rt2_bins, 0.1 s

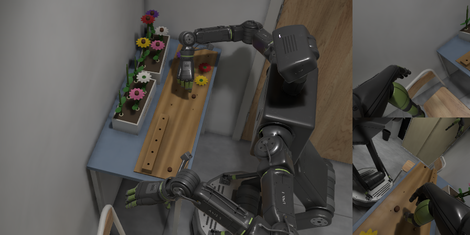R 396 -255 839, -11 -1 -99, -15 99 1, 17, tips 15 24 125, 15 69 125, 6 44 74, -10 40 66, -21 39 60. L 381 447 1071, 0 0 -100, -100 0 0, 96, tips 15 12 123, 21 -106 124, 4 -106 125, -13 -107 122, -28 -104 102. Base. Camera 221 992 2254, 11 -60 -80, -97 -25 5

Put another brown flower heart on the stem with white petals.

0 126 127 124 127 128 133 210 128 128 128 128 128 128 128 128 128 128 128 128 128 128 128 128 128 128 128 128 128 0 128 128 128 128 128 128 128 128 128 128 128 128 128 128 128 128 128 128
